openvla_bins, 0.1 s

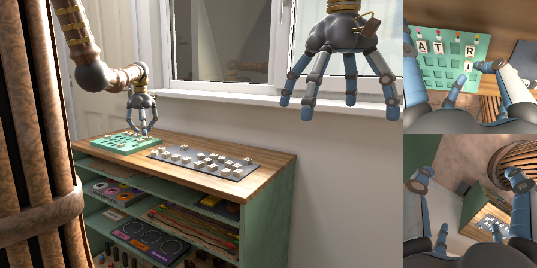R 275 -60 582, 1 96 26, -69 -18 70, 195, tips 0 -110 179, 109 0 179, 0 109 179, -109 0 179. L -288 -25 1358, 0 96 28, 97 -7 24, 31, tips 0 25 179, 146 0 157, 0 -26 179, -146 0 157. Base. Camera 419, -1 -96 -26

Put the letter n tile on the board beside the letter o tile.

128 128 128 128 128 128 255 128 128 128 128 128 128 128 128 128 128 128 128 142 132 112 129 148 133 40 128 128 128 128 128 128 128 128 128 128 128 128 128 128 128
